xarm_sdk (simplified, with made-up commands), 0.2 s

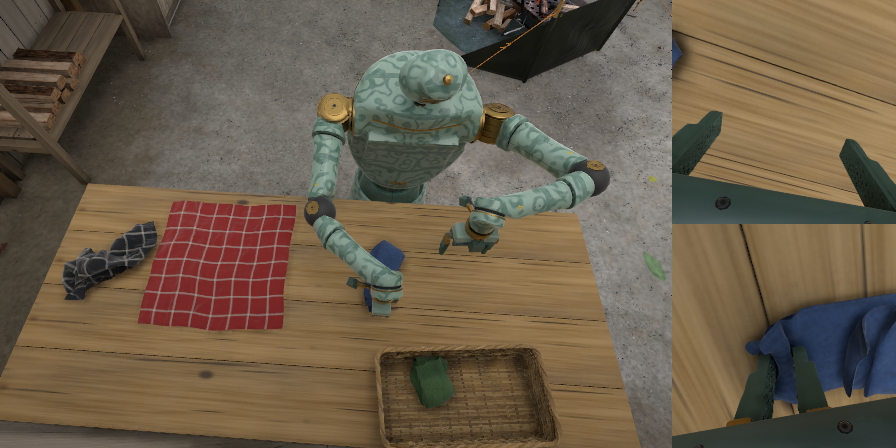R 637 -79 796, -7 -1 -100, -100 1 7, 18. L 498 153 908, 1 0 -100, -9 100 0, 110. Base. Camera 978 -192 1900, -48 -2 -88, -6 100 1
right.set_servo_cartesian([636.6, -78.6, 795.7, 175.8, -0.4, -90.3])
right.set_gripper_position(139)
left.set_servo_cartesian([498.1, 152.7, 907.7, -180.0, 0.5, -175.0])
left.set_gripper_position(850)
base.move(0.0, 0.0, 0.0)

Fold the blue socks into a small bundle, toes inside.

right.set_servo_cartesian([633.2, -78.4, 792.0, 174.8, -0.5, -90.3])
right.set_gripper_position(100)
left.set_servo_cartesian([498.5, 152.6, 907.6, -180.0, 0.5, -175.0])
base.move(-0.1, 0.0, 0.0)
